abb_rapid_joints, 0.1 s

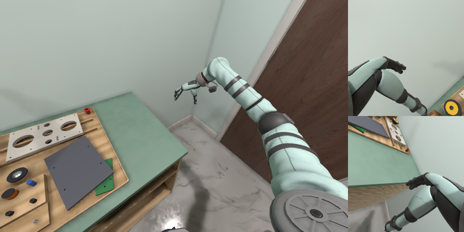R joints 60 66 -23 79 121 -92 -7, 605 -338 157, 1 1 -100, 61 79 1, 81, tips 13 -10 103, 18 89 104, 3 90 105. L joints 72 91 -27 94 89 -81 59, 611 435 380, 37 8 -93, -91 -18 -38, 81, tips 13 10 103, 18 -89 104, 3 -90 105. Torso joints 163. Base. Head -26 32. Camera 195 -46 520, 62 -36 -69, -42 -90 9
T_ROB_R: MoveAbsJ [59.6,66.0,-23.0,79.3,120.6,-91.9,-7.1], vmax, fine, tool0;
T_ROB_R: g_MoveTo 80.6;
T_ROB_R: Set_thumb [12.6,-10.4,102.9];
T_ROB_R: Set_index [17.8,89.2,104.2];
T_ROB_R: Set_middle [3.4,89.9,105.2];
T_ROB_L: MoveAbsJ [71.7,91.1,-26.8,94.3,89.5,-80.8,59.4], vmax, fine, tool0;
T_ROB_L: g_MoveTo 80.6;
T_ROB_L: Set_thumb [12.8,10.4,103.3];
T_ROB_L: Set_index [17.8,-89.1,104.2];
T_ROB_L: Set_middle [3.4,-89.6,105.2];
Set_torso [162.6];
Set_base [0.0,0.0,0.0];
Set_head [-25.5,31.8];

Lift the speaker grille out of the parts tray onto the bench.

T_ROB_R: MoveAbsJ [59.5,66.0,-22.8,79.0,120.7,-91.9,-7.5], vmax, fine, tool0;
T_ROB_R: g_MoveTo 80.0;
T_ROB_R: Set_thumb [12.7,-10.6,102.7];
T_ROB_R: Set_index [17.7,89.1,103.8];
T_ROB_R: Set_middle [3.5,89.6,104.9];
T_ROB_L: MoveAbsJ [72.2,90.9,-26.9,94.5,89.4,-81.3,59.8], vmax, fine, tool0;
Set_base [0.1,0.8,0.1];
